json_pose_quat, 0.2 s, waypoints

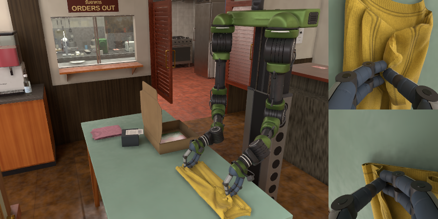R 471 46 30, 58 -1 -82, -82 2 -58, 0, tips 0 -4 145, 12 4 147, -12 5 147. L 419 349 43, 37 0 -93, 93 -3 37, 0, tips 0 8 145, 12 -3 147, -12 -4 147. Base. Camera 1082 1131 805, -38 -86 -34, -91 42 -2
{"right": {"position": [0.471, 0.046, 0.030], "rotation": [0.213, -0.665, 0.683, -0.214], "gripper": 0.000, "thumb": [0.000, -0.004, 0.145], "index": [0.012, 0.004, 0.147], "middle": [-0.012, 0.005, 0.147]}, "left": {"position": [0.419, 0.349, 0.043], "rotation": [0.132, 0.704, 0.684, 0.136], "gripper": 0.000, "thumb": [0.000, 0.008, 0.145], "index": [0.012, -0.003, 0.147], "middle": [-0.012, -0.004, 0.147]}, "base": [0.000, 0.000, 0.000]}

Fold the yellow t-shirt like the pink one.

{"right": {"position": [0.467, 0.045, 0.026], "rotation": [0.218, -0.664, 0.682, -0.217], "thumb": [0.000, 0.023, 0.128], "index": [0.012, -0.018, 0.134], "middle": [-0.012, -0.017, 0.135]}, "left": {"position": [0.411, 0.350, 0.034], "rotation": [0.112, 0.708, 0.688, 0.114], "thumb": [0.000, -0.020, 0.128], "index": [0.012, 0.019, 0.133], "middle": [-0.012, 0.019, 0.134]}}
